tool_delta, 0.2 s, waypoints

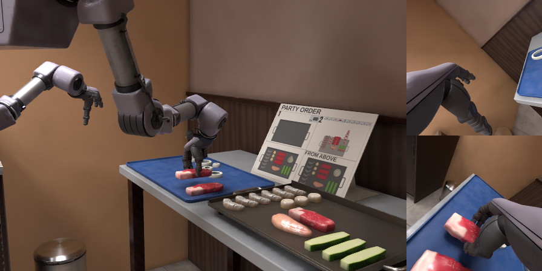R -32 355 1313, 0 100 0, -50 0 86, 41, tips 15 18 124, 23 75 125, 5 74 125, -12 42 56, -28 39 51. L -407 173 1455, -7 88 47, -18 45 -87, 96, tips 15 12 123, 26 -105 124, 5 -106 125, -16 -106 122, -40 -102 103. Base. Camera 1261, 0 17 98, 100 0 0

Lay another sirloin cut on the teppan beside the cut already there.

R488459470500500522485t501512498i499494499m500494499r500499500l500500500 L500500500499500500500 B500500500
